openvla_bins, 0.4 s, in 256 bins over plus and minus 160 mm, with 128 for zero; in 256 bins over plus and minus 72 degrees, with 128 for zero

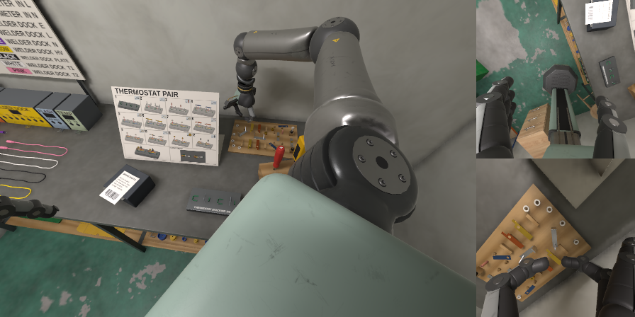R 24 -183 865, -2 59 80, -68 -60 42, 17, tips 0 -19 129, 23 101 130, 0 16 130, -23 101 130. L -335 124 249, 0 61 79, 62 -62 48, 126, tips 0 76 145, 23 -74 147, 0 -74 147, -23 -74 147. Base. Head -52 52. Camera 678, 0 -61 -79

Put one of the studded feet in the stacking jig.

129 147 156 128 128 128 32 128 128 128 128 128 128 128 128 128 128 128 128 128 128 128 128 128 128 255 128 128 128 128 128 128 128 128 128 128 128 128 128 128 128 128 128
